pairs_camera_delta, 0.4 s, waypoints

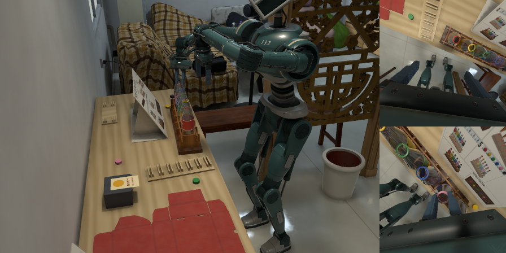R -55 -245 1970, -7 97 21, -94 -13 32, 24. L 62 -222 1627, 4 88 48, -33 -44 83, 110. Base. Camera 971, -4 -88 -48

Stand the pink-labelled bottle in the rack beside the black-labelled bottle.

R: position x=+1 y=+2 z=+2 rotation rx=+0.3 ry=+0.1 rz=-0.2 grip=+20 | L: position x=+0 y=+0 z=+0 | base forward=+0 left=+0 turn_left=+0.0
